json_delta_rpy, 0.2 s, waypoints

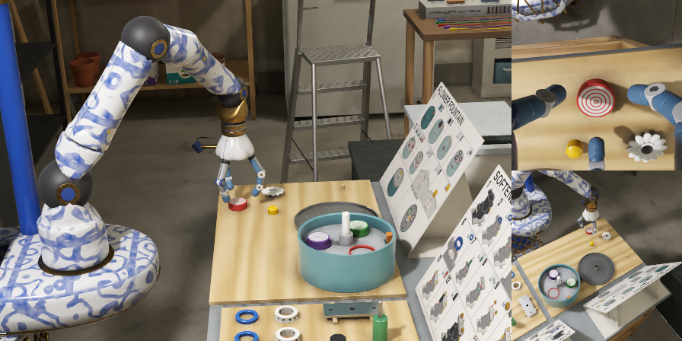R 416 268 54, 0 0 -100, 63 78 0, 69, tips 0 -42 147, 37 21 146, -37 21 147. Base. Camera 375 -1635 879, 4 93 -38, 100 -7 -5

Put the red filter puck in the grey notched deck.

{"arm": {"position": {"x": 0.1, "y": 0.1, "z": -7.8}, "rotation": {"roll": 0.1, "pitch": 0.0, "yaw": 0.0}, "grip": 0.44, "thumb": {"thumb_x": 0.0, "thumb_y": 4.0, "thumb_z": 0.0}, "index": {"index_x": -3.0, "index_y": -1.5, "index_z": 0.0}, "middle": {"middle_x": 4.0, "middle_y": -2.5, "middle_z": 0.0}}}
